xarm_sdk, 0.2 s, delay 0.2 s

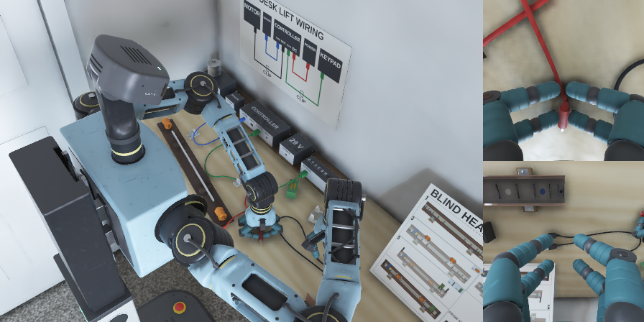R 355 -319 193, 0 0 -100, 0 100 0, 23, tips 19 -20 131, 19 20 131, -19 20 131, -19 -20 131. L 357 -67 -9, 2 2 -100, 86 -51 1, 5, tips 19 10 108, 19 -11 108, -19 -12 107, -19 13 107. Base. Camera -169 -679 1142, 42 55 -72, 80 -60 0
right.set_servo_cartesian([354.9, -318.9, 193.4, 179.8, 0.0, -179.9])
right.set_gripper_position(178)
right.move_thumb(18.6, -19.8, 131.2)
right.move_index(18.6, 19.8, 131.1)
right.move_middle(-18.6, 19.9, 131.4)
right.move_ring(-18.6, -20.2, 131.0)
left.set_servo_cartesian([356.8, -66.7, -9.0, 179.5, -1.8, 59.3])
left.set_gripper_position(36)
left.move_thumb(18.5, 10.0, 108.2)
left.move_index(18.6, -11.0, 108.0)
left.move_middle(-18.6, -12.1, 107.0)
left.move_ring(-18.6, 12.6, 107.1)
base.move(0.0, 0.0, 0.0)

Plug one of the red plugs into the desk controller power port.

right.set_servo_cartesian([355.5, -319.1, 193.4, 179.8, 0.0, -179.9])
right.set_gripper_position(177)
right.move_thumb(18.6, -19.3, 131.3)
right.move_index(18.6, 20.0, 131.6)
right.move_middle(-18.6, 20.3, 131.3)
right.move_ring(-18.6, -20.9, 131.1)
left.set_servo_cartesian([356.1, -65.2, -15.3, 179.7, -2.2, 59.3])
left.set_gripper_position(4)
left.move_thumb(18.5, 3.2, 109.0)
left.move_index(18.6, -4.7, 108.9)
left.move_middle(-18.6, -14.7, 108.9)
left.move_ring(-18.6, 15.1, 109.1)
base.move(0.0, 0.2, 0.0)
